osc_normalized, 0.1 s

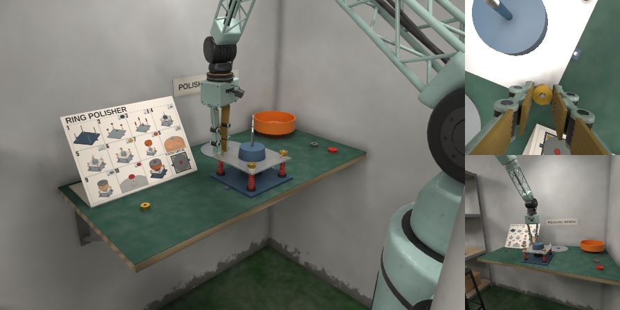R 871 -200 124, 0 0 -100, -27 96 0, 28. Base. Camera -85 608 625, 68 -62 -39, -67 -74 1

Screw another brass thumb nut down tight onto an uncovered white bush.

[0.001, 0.001, 0.002, 0.001, 0.000, -0.055, 0.56, 0.000, 0.000, 0.000]
